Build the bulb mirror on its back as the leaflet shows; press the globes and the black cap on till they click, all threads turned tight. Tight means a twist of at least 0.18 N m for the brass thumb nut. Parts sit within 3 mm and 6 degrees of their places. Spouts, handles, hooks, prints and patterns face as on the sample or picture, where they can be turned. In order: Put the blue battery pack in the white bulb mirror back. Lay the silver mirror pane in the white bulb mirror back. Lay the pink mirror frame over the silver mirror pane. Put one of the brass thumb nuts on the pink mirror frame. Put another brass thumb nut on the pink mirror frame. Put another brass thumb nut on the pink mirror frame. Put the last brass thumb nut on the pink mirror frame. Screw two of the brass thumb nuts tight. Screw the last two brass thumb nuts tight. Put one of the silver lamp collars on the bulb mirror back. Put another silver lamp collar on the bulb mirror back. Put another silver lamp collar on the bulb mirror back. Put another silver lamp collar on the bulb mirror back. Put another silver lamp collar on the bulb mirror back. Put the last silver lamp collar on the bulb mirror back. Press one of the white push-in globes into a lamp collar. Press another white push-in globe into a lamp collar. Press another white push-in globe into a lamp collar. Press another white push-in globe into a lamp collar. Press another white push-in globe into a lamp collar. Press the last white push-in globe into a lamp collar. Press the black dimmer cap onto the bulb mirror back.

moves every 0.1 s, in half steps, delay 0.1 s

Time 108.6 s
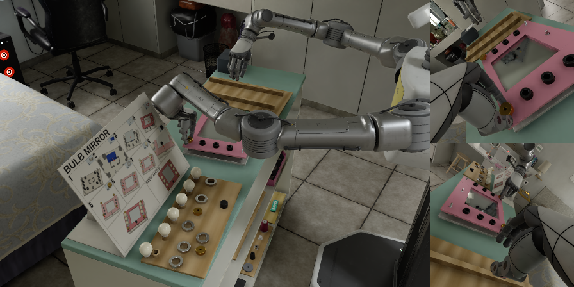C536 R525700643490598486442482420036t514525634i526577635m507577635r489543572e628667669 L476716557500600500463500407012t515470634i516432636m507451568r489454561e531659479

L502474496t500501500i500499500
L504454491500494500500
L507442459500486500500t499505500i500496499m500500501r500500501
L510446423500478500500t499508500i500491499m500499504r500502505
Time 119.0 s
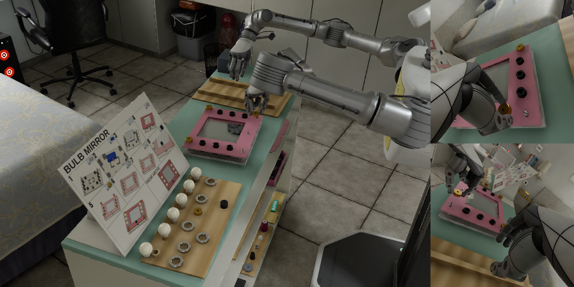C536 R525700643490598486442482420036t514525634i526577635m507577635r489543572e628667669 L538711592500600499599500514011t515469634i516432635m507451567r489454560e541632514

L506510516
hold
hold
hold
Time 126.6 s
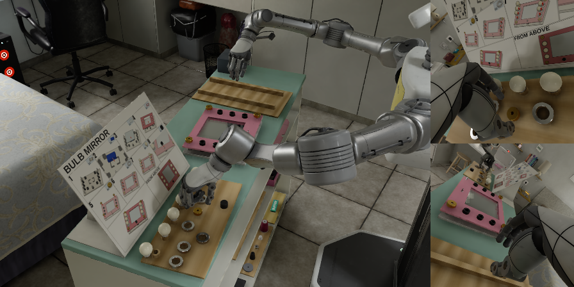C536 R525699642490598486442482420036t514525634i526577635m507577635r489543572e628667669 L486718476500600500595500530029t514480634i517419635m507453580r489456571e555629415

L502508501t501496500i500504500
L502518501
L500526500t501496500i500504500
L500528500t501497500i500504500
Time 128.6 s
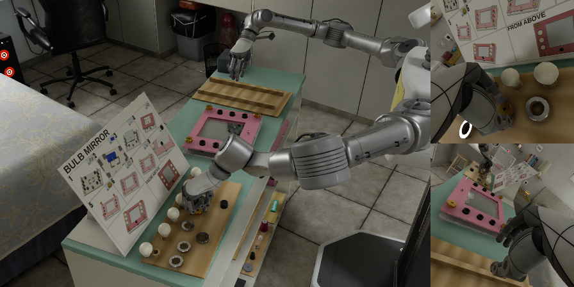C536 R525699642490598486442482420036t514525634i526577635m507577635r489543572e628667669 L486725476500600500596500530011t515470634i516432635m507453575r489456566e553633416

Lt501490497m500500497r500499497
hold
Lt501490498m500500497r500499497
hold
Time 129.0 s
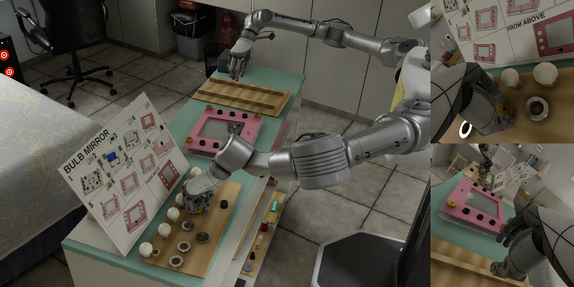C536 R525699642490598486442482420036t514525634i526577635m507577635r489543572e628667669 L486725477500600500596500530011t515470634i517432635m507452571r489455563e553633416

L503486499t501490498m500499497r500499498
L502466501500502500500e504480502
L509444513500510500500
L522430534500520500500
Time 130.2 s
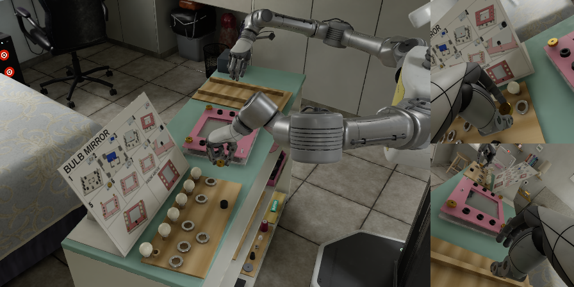C536 R525699643490598486442483420036t514525634i526577635m507577635r489543572e628667669 L505704510500600499599500488012t515470634i517432635m507452568r489454561e551623423

L557498598500532500500
L558504596500532500500
L556514591501530498500e464508569
L550522584503528499500e468512571
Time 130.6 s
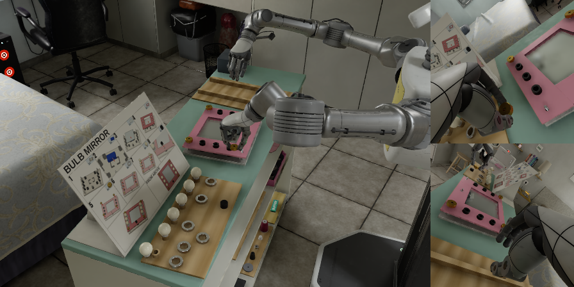C536 R525699643490598486442482420036t514525634i526577635m507577635r489543572e628667669 L516704530500600499594500466012t515470634i517432635m507452568r489454561e544622436

L537532565503522499500
L522540534503512499500
L508534510502506501500
hold
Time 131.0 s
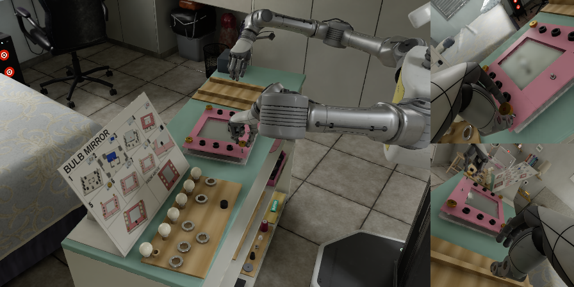C536 R525700643490598486442482420036t514525634i526577635m507577635r489543572e628667669 L523712542500600499589500454012t515470634i517432635m507452568r489454561e538626447

L502502496
hold
hold
hold
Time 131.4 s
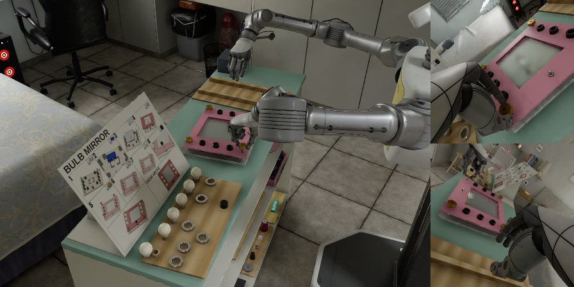C536 R525699643490598486442482420036t514525634i526577635m507577635r489543572e628667669 L523713542500600500589500454012t515470634i517432635m507452568r489454561e538628447

hold
L499498497
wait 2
L502500496
Lt503489497i501509498r500499500
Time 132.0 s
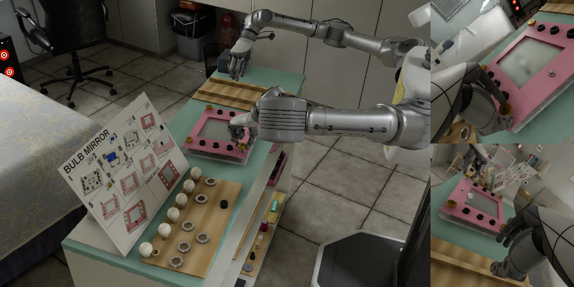C536 R525699643490598486442482420036t514525634i526577635m507577635r489543572e628667669 L522713542500600500589500454012t515470634i517432635m507452568r489454561e538628447

hold
Le495530491
Le493564481
L501498498t502491498i501511497e493584477
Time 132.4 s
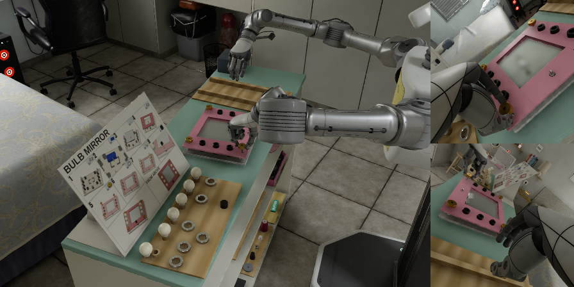C536 R525699643490598486443482420036t514525634i526577635m507577635r489543572e628667669 L522713542500600500589500454011t515469633i517431636m507452568r489453560e537630446

Le495590478
L503498499500500500500e497592483
L503500499e498592490
Le502594495
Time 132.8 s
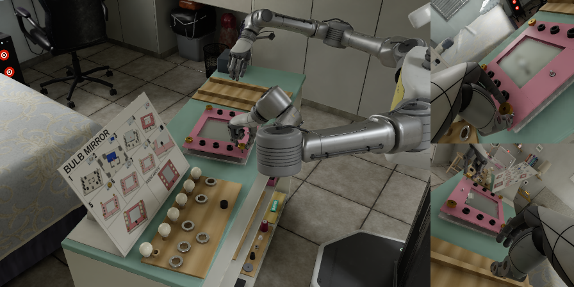C536 R525700643490598486442482420036t514525634i526577635m507577635r489543572e628667669 L522713542500600500589500454011t515469634i516432635m507452568r489453561e536647441

Le506596496
Le509600504
Le513604510
Le517606516
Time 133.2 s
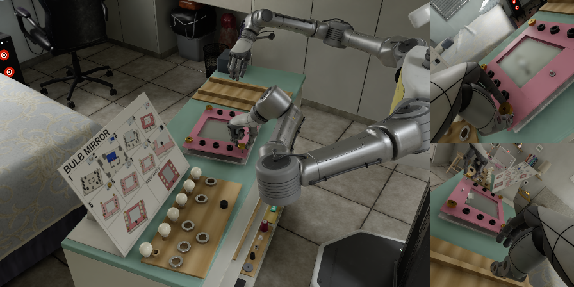C536 R525700643490598486442482420036t514525634i526577635m507577635r489543572e628667669 L522713542500600500589500454011t515469634i516432635m507452568r489453561e538667440

L503502499e518592519
L503508499e512556512
L503512499
L503514499
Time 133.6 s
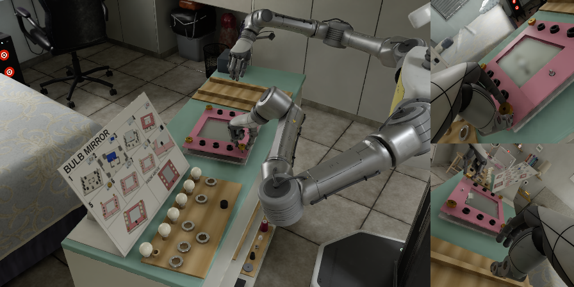C536 R525700643490598486442482420036t514525634i526577635m507577635r489543572e628667669 L522714542500600500589500454011t515469634i516432635m507452568r489453561e541685443

L503512499500516500500
L503508499500560500500
L502500496500598500500
L502500496501612498500
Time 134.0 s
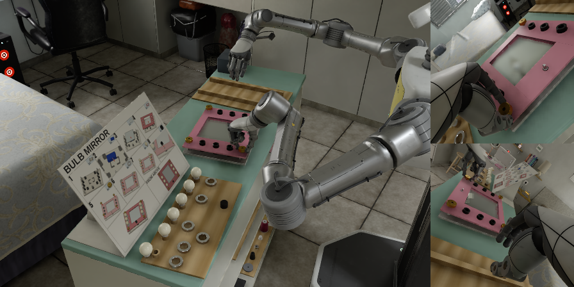C536 R525700643490598486443482420036t514525634i526577635m507577635r489543572e628667669 L523716542500600499579499439011t515469634i516432635m507452568r489453561e542684439

L502500496501614498500
L499500497501616498500
L499500497501616498500
L499498497502614496500
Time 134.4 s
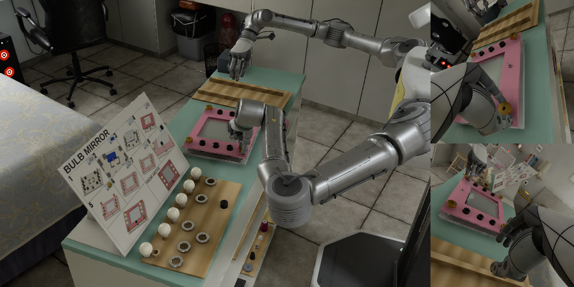C536 R525699643490598486442482420036t514525634i526577635m507577635r489543572e628667669 L523717542499600498509498400011t516468634i516431635m507452568r489453561e542671431

L501498498502598496500
L503498499502558496500
L503498499501520498500
hold
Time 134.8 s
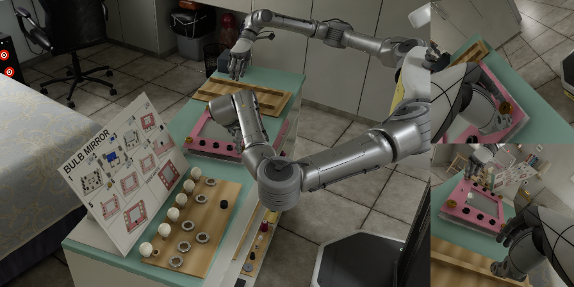C536 R525700643490598486442482420036t514525634i526577635m507577635r489543572e628667669 L523716542500600500447500415011t516468634i516431635m507452568r489453561e538669440

hold
Lt501495499i501507498
L501498498500502500500t500499500i500501500
Lt500501500i500499500
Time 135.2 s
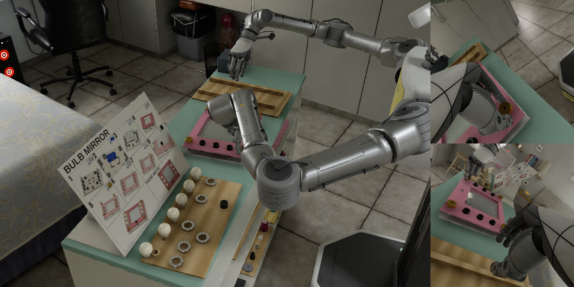C536 R525699643490598486442482420036t514525634i526577635m507577635r489543572e628667669 L523716542500600500446500416011t515468634i516431635m507452568r489453561e538669441

hold
L501488498t500501500i500499500
L501478498t500501500i500499500
L503466499500498500500t499504500i500496500
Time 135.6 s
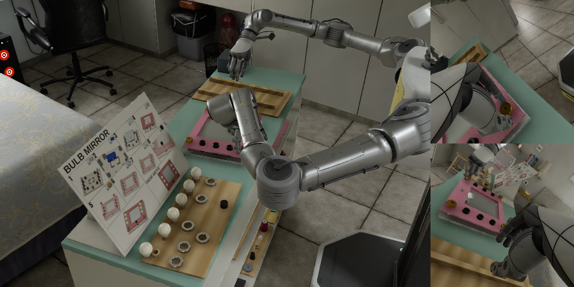C536 R525700643490598486442482420036t514525634i526577635m507577635r489543572e628667669 L523715542500600500446500416014t515470634i516429636m507452568r489453561e538668441

L503462499t499508500i500491500m500500502r500502504
L503474499t498511500i500489500m500502508r500503507
Li500491500m499502508r500503507
Lm499501508r500501506
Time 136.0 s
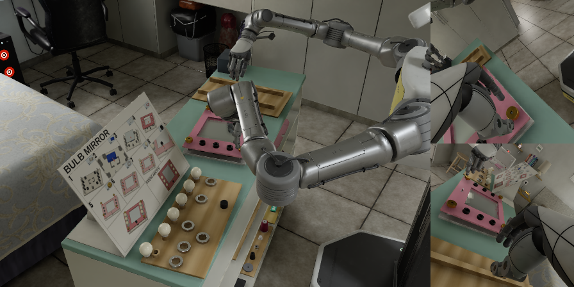C536 R525699643490598486443482420036t514525634i526577635m507577635r489543572e628667669 L523709542500600500446500416026t514479634i516419636m507453573r489456566e537665441

Lm499500505r500500504
hold
Lt499503501i501495501m500500506
Lt498512502i503486502m499495525
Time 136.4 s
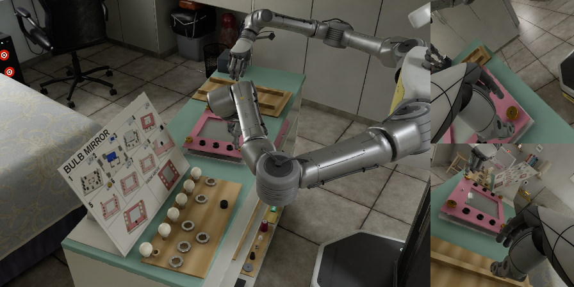C536 R525699643490598486442482420036t514525634i526577635m507577635r489543572e628667669 L523709542500600500446500416031t513482634i516416636m506454579r489456570e537665441

Lt497521501i505479501m499470548
Lt496524499i507480499m499443549r500500501
Lt497517497i505485497m501445530
Li504492498m501460509
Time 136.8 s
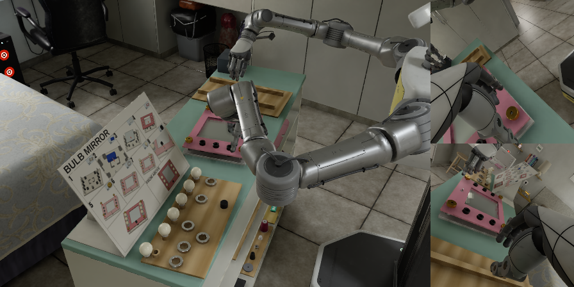C536 R525699643490598486442482420036t514525634i526577635m507577635r489543572e628667669 L523709542500600500446500416085t509505635i522393636m505415633r489456571e537665441

Lm501482500
hold
R500498496t500501500i500499500m500499500 L501496498t501496501i501501501m501502500
R489498486503496499500 L493490501499494502500t501492501i501505501m501508500
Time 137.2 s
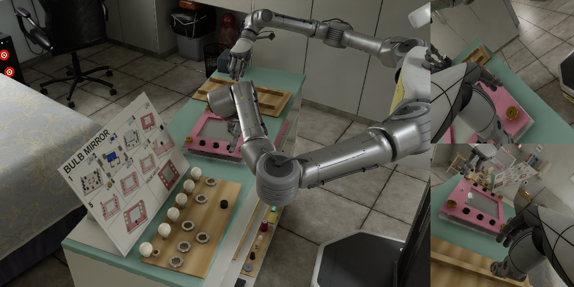C536 R525699643490598486442482420036t514525634i526576635m507577635r489543572e628667669 L523709542500600500446500416104t509510633i525388635m506388635r489456571e537665441

R476498471503492497500 L480482504499486502500t502490500i500508500m500511500
R459500455506486496500 L463480510500478500500t502489500i500510500m500511500
R447502443508482497500 L449482516500472500500t502490500i500510500m500511500
R438504433509480495500 L439488519500468500500t502490500i500510500m500511500
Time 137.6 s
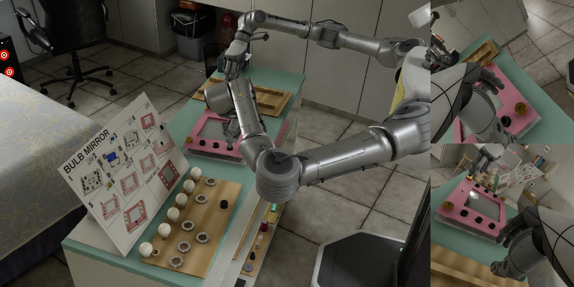C536 R518700636493599488448486416034t514526634i526576635m507576635r489543572e621667665 L517706543500600499456500410083t511498634i525398635m507400635r489456571e537664442

R434506428511478496500 L434490521502464501500t502489500i500511500m500511500
R434510427511478496500 L432494520502464501500t502489500i500511500m500511500
R436514427511478496500 L433496522501464503500t502489500i500511500m500511500
R441522436510480498500 L433498522499464502500t502490500i500511500m500512500
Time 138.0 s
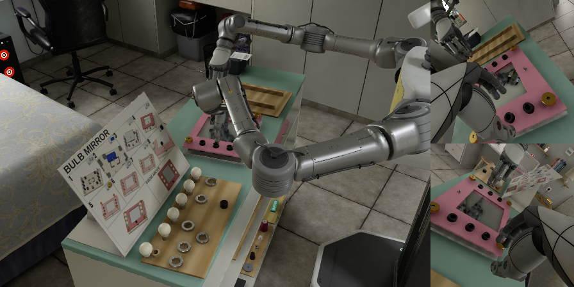C536 R504702622498600493462493408034t514526634i526576635m507576635r489543572e601664650 L503705548501600500480500402056t513485634i526411636m507414635r489456571e535663446

R450528445510482498500 L433500522501464503500t501491500i500511500m500505500e491496533
R467530461509486500500 L433504522501464503500t500498500i500505500m500505500e490494537
R484528477506490501500 L433506522501464503500t500498500i500504500e491500540
R497520492504494502500 L440512521499466502500t500501500i500501500m500501500
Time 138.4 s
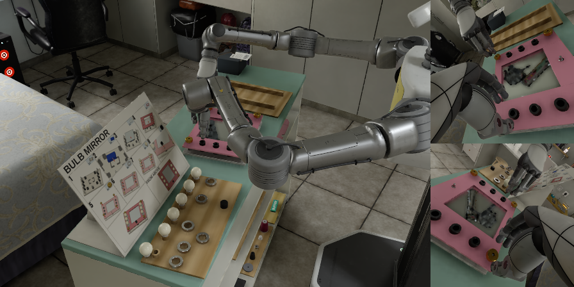C536 R495709612500600499474499404034t514526634i526576635m507576635r489543572e585660630 L488706552501600500506500400038t514477634i525422636m507423635r489456571e533662452

L447514520499468502500t500496499i500504499m500502499r500500499
L463518514501474503500t500500501i500501500m500501500r500501500
L476518509500476504500t500501500
L490512502498450504500t500497500i500502500m500502500r500500499
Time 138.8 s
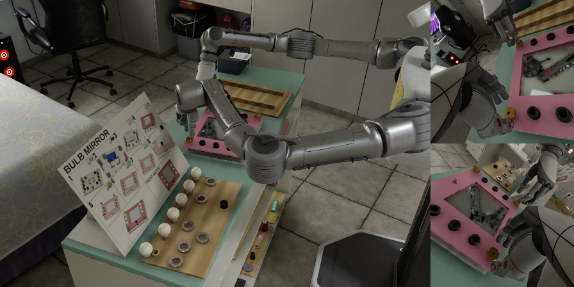C536 R494710612500600500475500403034t514526634i526576635m507576635r489543572e583660626 L478709556501600500525499403034t514475634i525425635m507425635r489456571e532663459

L500504500499418502500t500498500i500499500m500499500r500499500
L504498500501398503500i500499500m500499500
L505498502501392503500i500499500r500500501
L503500503499390502500
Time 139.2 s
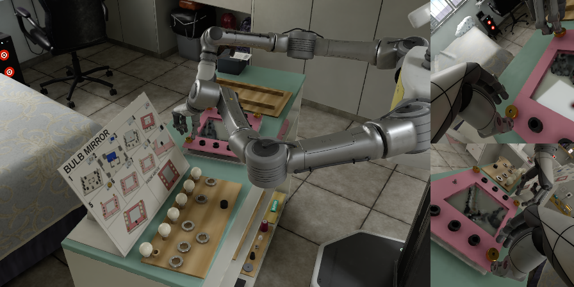C536 R494710611500600500475500403034t514526634i526576635m507576635r489543572e583660626 L477710556501600500576499435034t515474634i526424635m507424635r489456571e533665458

L503498503499390502500
L504498502499390502500
L504496502499390502500e499510609
L502498501497390501500
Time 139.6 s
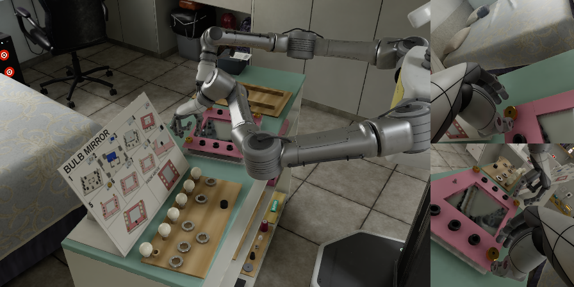C536 R494710612500600500475500403034t514526634i526576635m507576635r489543572e583660626 L477711556501600501600499508034t515474634i525424635m507424635r489456572e532670471

L504498502496392500500e512496624
L506500501496392500500e515470623
L507498499496396500500e516444619
L505494498497428501500e515454584
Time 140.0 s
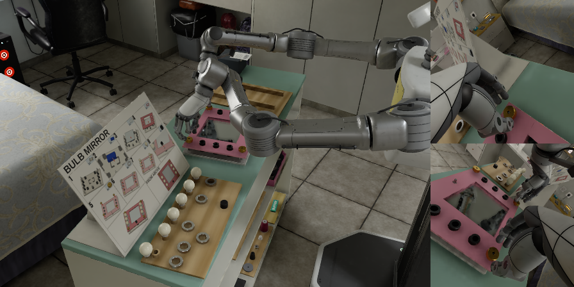C536 R494710612500600500475500403034t514526634i526576635m507576635r489543572e583660626 L476711557500600501573499569034t515474634i525424635m507424635r489457572e534669493

hold
hold
hold
hold
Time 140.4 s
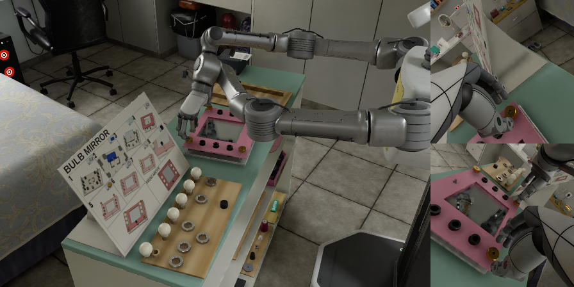C536 R494710612500600500475500403034t514526634i526576635m507576635r489543572e583660626 L477710556500600500547500588034t515474634i525424635m507424635r489457572e535663502

hold
R508498497
R510496493 L504498500
hold
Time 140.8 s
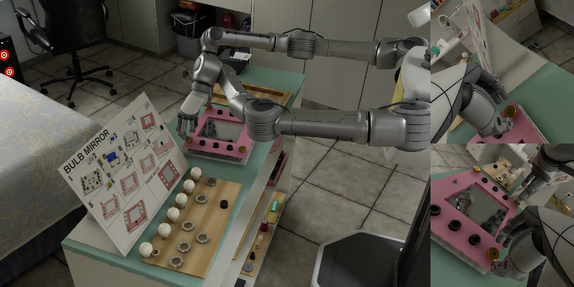C536 R494710612500600500475500403034t514526634i526576635m507576635r489543572e584660627 L477710557500600500548500588034t515474634i525424635m507424635r489457572e535663502

hold
hold
Le500490509
Le499476506
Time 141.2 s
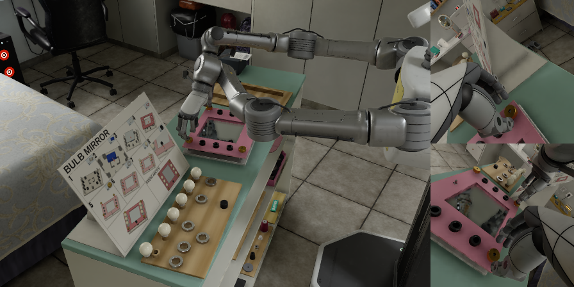C536 R494710611500600500475500403034t514526634i526576635m507576635r489543572e584661628 L477710557500600500548500588034t515474634i525424635m507424635r489457572e535663502

Le499464508
Le498456510
Re492494488 Le502458510
hold
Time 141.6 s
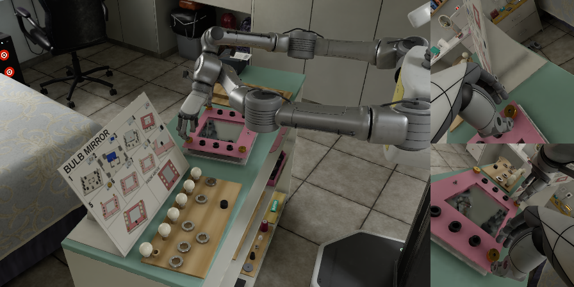C536 R494710611500600500475500403034t514526634i526576635m507576635r489543572e584661628 L477711557500600499548501588034t515474634i525424635m507424635r489457572e534655502

hold
hold
hold
hold
Re492506483
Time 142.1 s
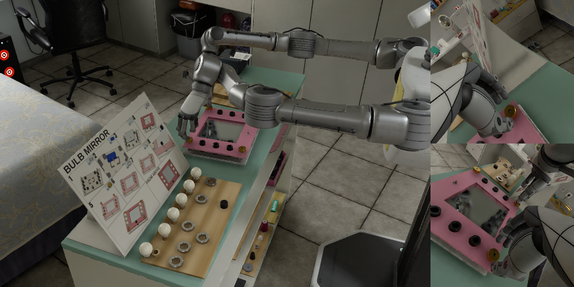C536 R494710611500600500475500403034t514526634i526576635m507576635r489543572e584660628 L477710557500600500548500588034t515474634i525424635m507424635r489457572e534652502

Re490518478
Re489528471
Re489524471
Re486520467
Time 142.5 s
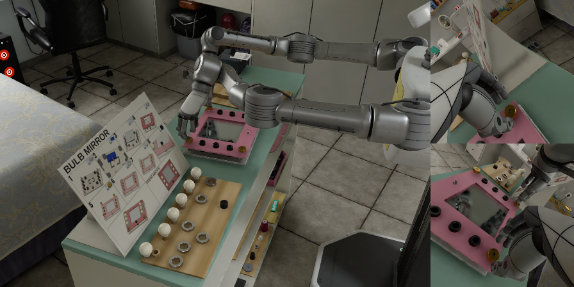C536 R494710611500600500475500403034t514526634i526576635m507576635r489543572e584664626 L477710557500600500548500588034t515474634i525424635m507424635r489457572e534652502

Re485516465
Re486512463
hold
hold
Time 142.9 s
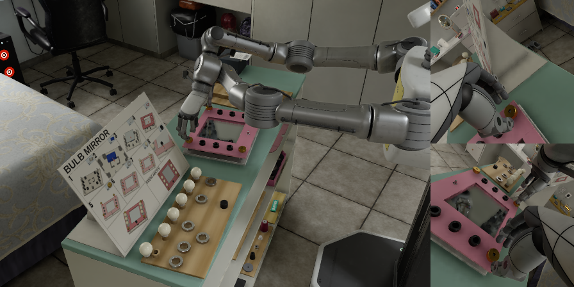C536 R494710611500600500475500403034t514526634i526576635m507576635r489543572e582669621 L477710557500600500548500588034t515474634i525424635m507424635r489457572e534652502

hold
R506508496t500502500i500499500m500498500 L503510499t500498500i500501500m500502500e504502511
R505520494i500499500m500499500 L502520496m500501500e503502512
R505528494t500503500m500499500r500500498e494506484 L501526498t501493499i500503500m500503500r500500498e505508513
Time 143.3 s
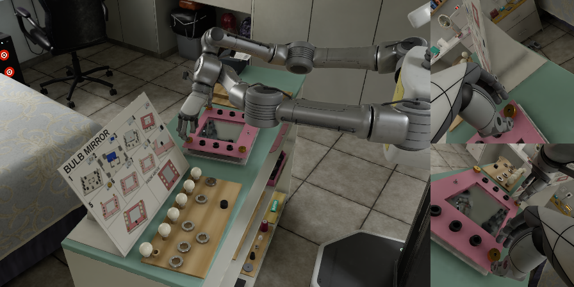C536 R494712611500600500475500403033t515526634i526575635m507575635r489543572e582670621 L477712557500600500548500588032t515473634i525425635m507425635r489457572e534652502

R506524496i500498500m500498500r499500500 L501524498t500499500r500500499e505506513
R507518499t500503500i500499500r500500499 L503516499t500497500
Rt500501500m500499500r500500501 Lt500502500r500500501
Ri500499500 Lt500501500
